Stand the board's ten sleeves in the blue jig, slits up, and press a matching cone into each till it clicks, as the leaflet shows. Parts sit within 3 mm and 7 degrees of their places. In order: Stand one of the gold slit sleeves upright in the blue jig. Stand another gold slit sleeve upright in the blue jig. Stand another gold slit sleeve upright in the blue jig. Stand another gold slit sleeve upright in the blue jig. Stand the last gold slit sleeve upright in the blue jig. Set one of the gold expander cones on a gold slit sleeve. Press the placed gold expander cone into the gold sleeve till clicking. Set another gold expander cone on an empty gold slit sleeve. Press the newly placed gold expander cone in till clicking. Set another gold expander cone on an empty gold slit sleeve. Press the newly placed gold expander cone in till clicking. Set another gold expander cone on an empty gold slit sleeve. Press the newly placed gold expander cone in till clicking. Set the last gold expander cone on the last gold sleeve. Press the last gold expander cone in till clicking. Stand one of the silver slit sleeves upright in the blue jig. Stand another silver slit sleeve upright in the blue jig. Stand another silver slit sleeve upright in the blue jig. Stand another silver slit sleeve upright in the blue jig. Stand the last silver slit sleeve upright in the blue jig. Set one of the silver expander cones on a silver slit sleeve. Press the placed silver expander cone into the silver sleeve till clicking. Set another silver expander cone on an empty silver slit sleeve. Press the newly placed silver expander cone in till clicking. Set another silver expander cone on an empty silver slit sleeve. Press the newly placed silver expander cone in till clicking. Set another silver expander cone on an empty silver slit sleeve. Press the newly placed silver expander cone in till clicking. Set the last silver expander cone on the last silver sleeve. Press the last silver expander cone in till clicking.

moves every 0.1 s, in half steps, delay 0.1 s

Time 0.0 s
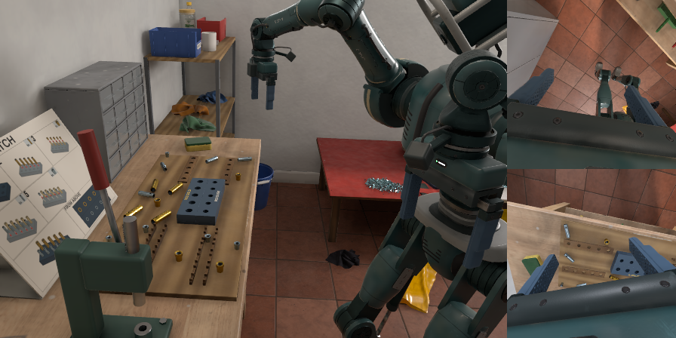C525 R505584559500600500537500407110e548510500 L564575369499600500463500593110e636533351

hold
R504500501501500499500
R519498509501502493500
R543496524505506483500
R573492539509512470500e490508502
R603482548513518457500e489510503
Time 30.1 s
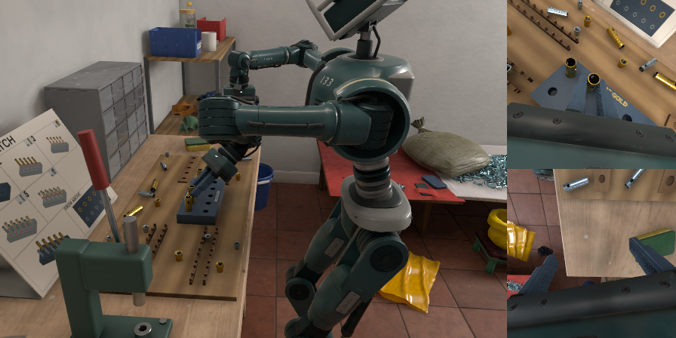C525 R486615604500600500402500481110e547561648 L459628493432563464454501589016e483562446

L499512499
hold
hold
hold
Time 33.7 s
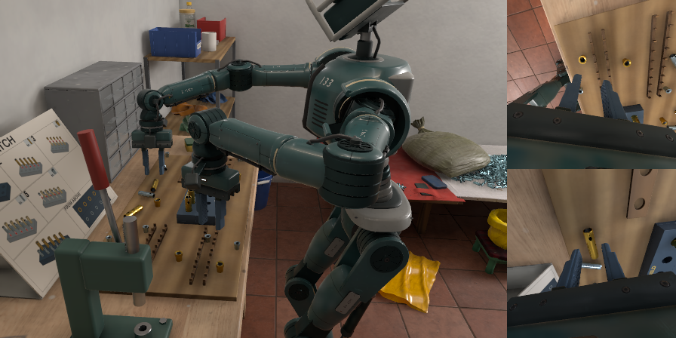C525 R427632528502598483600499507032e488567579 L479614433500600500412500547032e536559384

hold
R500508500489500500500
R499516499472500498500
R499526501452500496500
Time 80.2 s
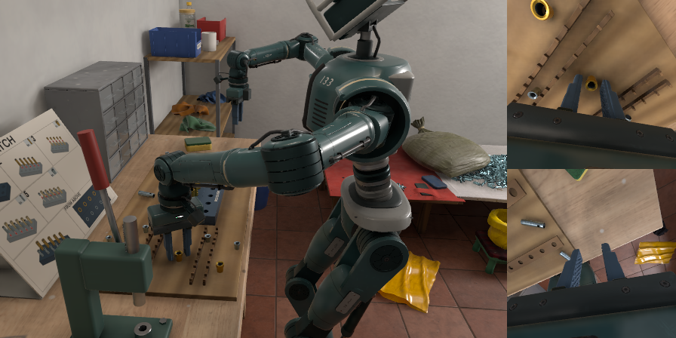C525 R485615604500600500532500595032e547554647 L459639439499600501411499454024e516560394

hold
L500498500
L500484503
L500468511
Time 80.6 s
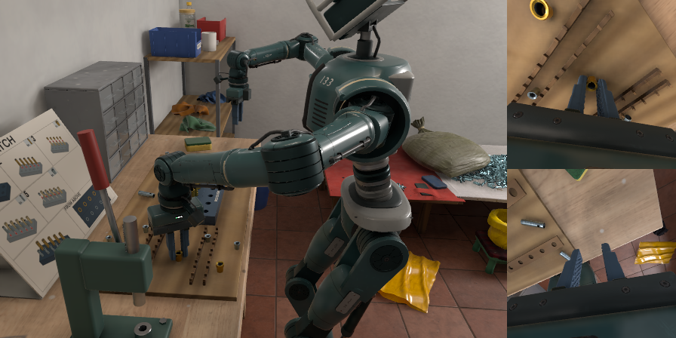C525 R485615604500600500532500595032e547554647 L460639439499600501411499454017e516560394

L498450545501506493500
L501440583502512486500
L498438613504518482500e432468560
L498446622506522479500e426474573
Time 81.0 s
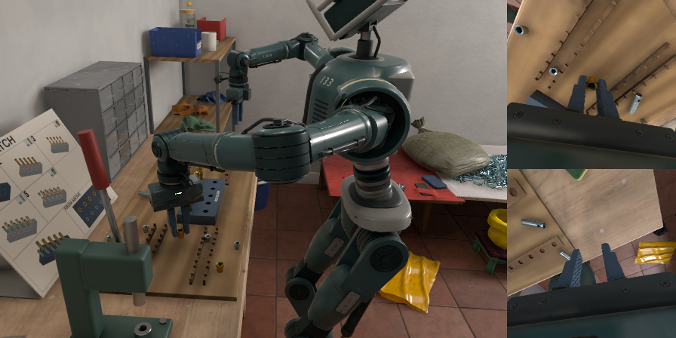C525 R485615604500600500532500595032e547554647 L460628451505600502409505459017e511557398

L498454627508522477500e425480586
L501464627509522479500
L499478620508518483500
L499490606507514487500
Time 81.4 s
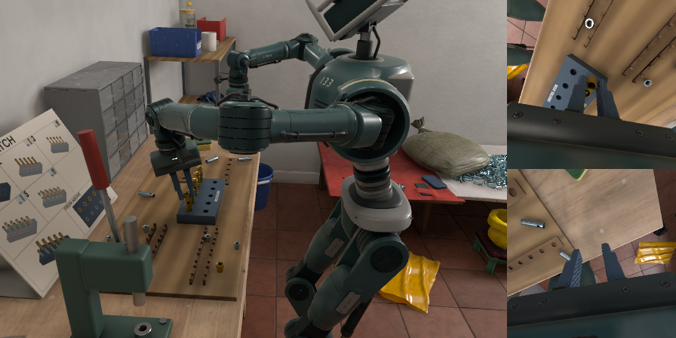C525 R485615604500600500532500595032e547554647 L460619477521598505406522475017e497553415

L499506568505506491500
L499514530503502497500
hold
L500504500
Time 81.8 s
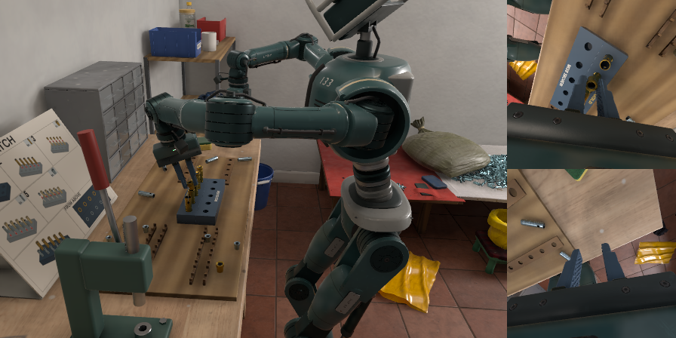C525 R485615604500600500532500595032e547554647 L460620489526596506406527480017e490555426

hold
hold
L496504513505492486500
L494508524508484474500
L494512521506486479500
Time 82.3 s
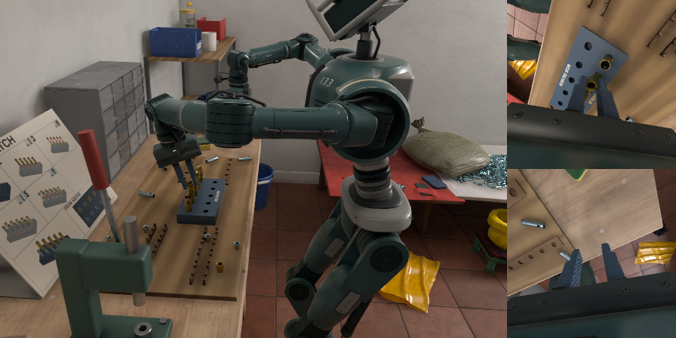C525 R485615604500600500532500595032e547554647 L460621490529595508407530478017e489556427

L496510507
L499506499500500503500
L497504497499500507500
L497502500495500517500
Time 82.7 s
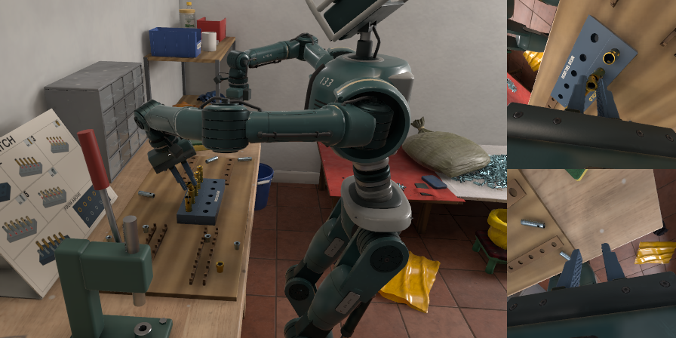C525 R485615604500600500532500595032e547554647 L459623493537592513412539474017e488559431

L500500500491500527500
L503500500487500537500
L503500500486498541500e511458488
L504502501488500536500
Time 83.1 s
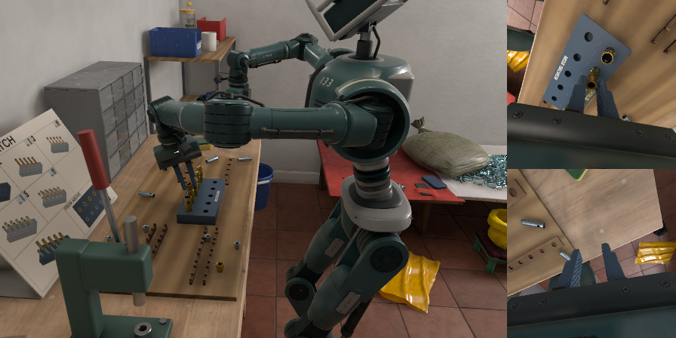C525 R485615604500600500532500595032e547554647 L459623492516599506406517471017e490553427

L503502503492500526500
L501506501496500513500
L500508500
hold
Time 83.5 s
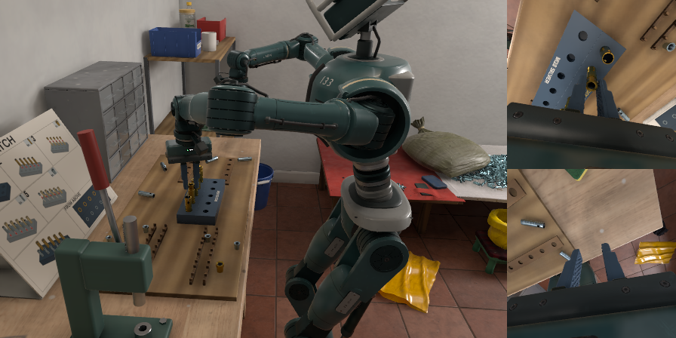C525 R485615604500600500532500595032e547554647 L459623493500600501404500471017e491550427

hold
hold
L500500500500500500510
L500500500500500500508
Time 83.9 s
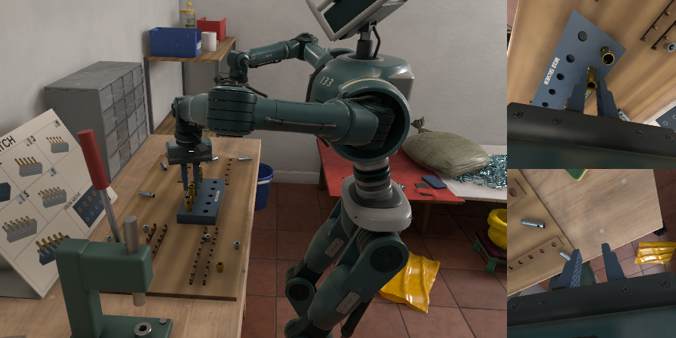C525 R485615604500600500532500595032e547554647 L459624493500600501404500471017e490550427

hold
hold
L500496500
L500486500
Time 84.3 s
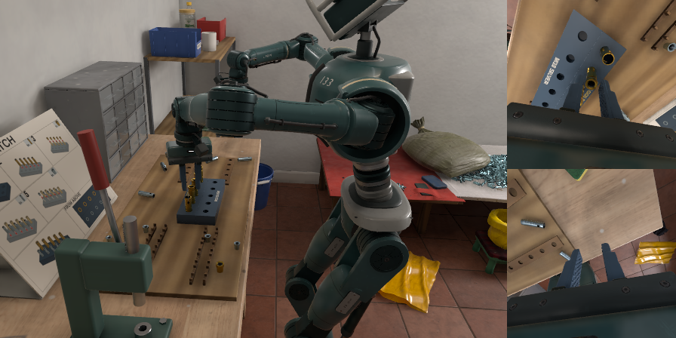C525 R485615604500600500532500595032e547554647 L459624493500600501404500471025e490550427

L500482500
L501486499500500503500
L500492497500500503475
hold
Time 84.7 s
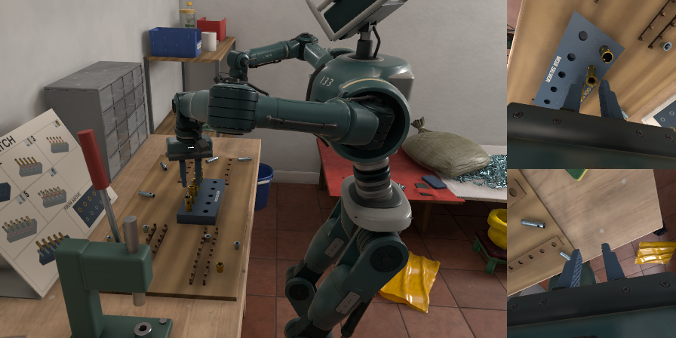C525 R485615604500600500532500595032e547554647 L459621493499600501404499471023e491549426

hold
hold
hold
hold
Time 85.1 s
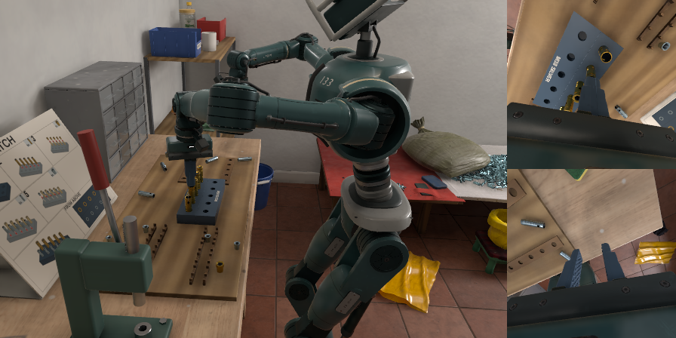C525 R485615604500600500532500595032e547554647 L459621493499600501404499471000e491548426

L501504501
L501510501
L500518500
L499522499
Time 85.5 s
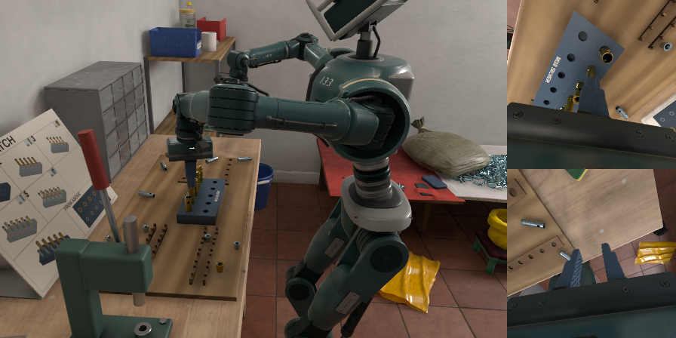C525 R485615604500600500532500595032e547554647 L459622493499600501404499471000e491549426

L500528500
L499538499
L499542499
L500544497
